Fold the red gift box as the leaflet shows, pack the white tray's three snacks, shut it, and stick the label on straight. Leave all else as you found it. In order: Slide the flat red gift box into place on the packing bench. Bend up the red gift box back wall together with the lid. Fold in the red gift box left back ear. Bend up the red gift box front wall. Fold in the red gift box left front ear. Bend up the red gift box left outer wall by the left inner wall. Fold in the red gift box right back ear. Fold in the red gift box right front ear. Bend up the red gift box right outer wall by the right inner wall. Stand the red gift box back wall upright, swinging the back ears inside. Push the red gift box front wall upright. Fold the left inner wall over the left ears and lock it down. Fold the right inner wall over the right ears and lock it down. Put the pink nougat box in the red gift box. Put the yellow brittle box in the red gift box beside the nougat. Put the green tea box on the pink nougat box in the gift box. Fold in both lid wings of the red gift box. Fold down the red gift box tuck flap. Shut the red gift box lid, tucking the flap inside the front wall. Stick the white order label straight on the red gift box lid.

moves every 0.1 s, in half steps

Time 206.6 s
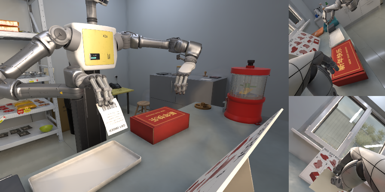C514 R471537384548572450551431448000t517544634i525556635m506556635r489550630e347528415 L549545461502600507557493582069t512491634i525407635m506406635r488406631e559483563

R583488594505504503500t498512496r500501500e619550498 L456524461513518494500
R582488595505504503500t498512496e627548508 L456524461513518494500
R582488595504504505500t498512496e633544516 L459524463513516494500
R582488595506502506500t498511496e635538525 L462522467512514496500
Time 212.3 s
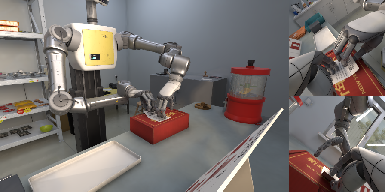C514 R509564438541575449550434444017t516535633i525567635m507568635r488565631e398555438 L526564434509598518569481569068t512491634i525406635m507408635r488406631e547493526

Rt498489500 Lm499490502
Rt498489501
Rt498489502 Lm499490502
Lm499489502
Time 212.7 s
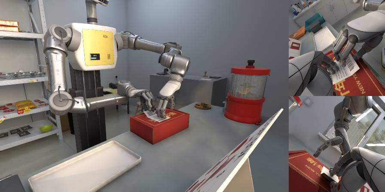C514 R509564438541575448550434444022t516532632i525570635m507569635r488570631e398555438 L526564434509598518569481569068t512491634i525406635m507408635r488406631e547493526

Rt498490502
R495500504502500501500t498490502
R489500510t498490502
R479502522t498490502 Lm498489502
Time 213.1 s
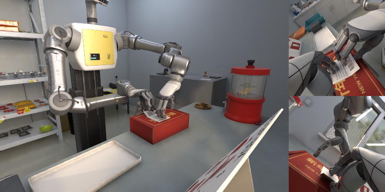C514 R508564439541575449550434444021t516532633i525570635m507570635r488570631e398555438 L526564434509598518570481569068t512491634i525406635m507408635r488406631e547493526

R468498525t498489502e482506506 Lm498488502
R462494516502500501500e476502497
R461490495503500502500t498487502e470496488
R461486471505500503500e464492478 Lm496491502
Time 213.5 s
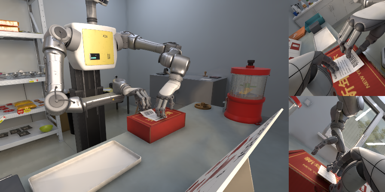C514 R502563441541576450550435443027t515526635i525570635m507570635r488570631e393556438 L526563434509598518570481569070t512491634i525406635m507404635r488406631e547493526

R467486454506500501500e463486468
R468486450506500501500t500503500e463484468 Lm497492502
R474492458503502502500t502510499e468486476
R485504474t502510499 Lm498492502
